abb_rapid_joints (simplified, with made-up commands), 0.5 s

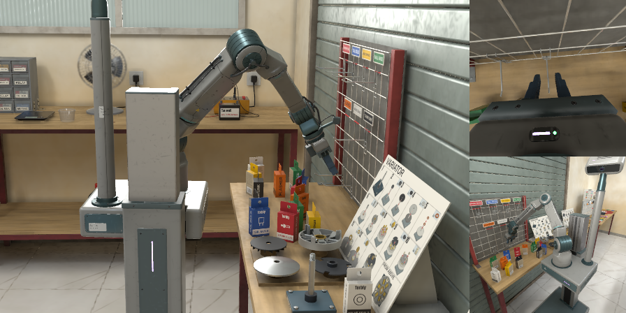R joints -65 -40 -125 115 -85 36 82, 206 -542 142, 4 -50 -87, -100 -8 0, 30. Torso joints 537. Base. Camera -1767 -249 674, 97 2 -24, 2 -100 1
MoveAbsJ [-65.3,-39.7,-125.1,115.0,-85.2,35.9,81.8], v10, fine, tool0;
g_MoveTo 29.6;
Set_torso [537.0];
Set_base [0.0,0.0,0.0];

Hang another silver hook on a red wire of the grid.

MoveAbsJ [-66.0,-40.7,-125.8,114.6,-86.7,35.9,82.8], v20, fine, tool0;
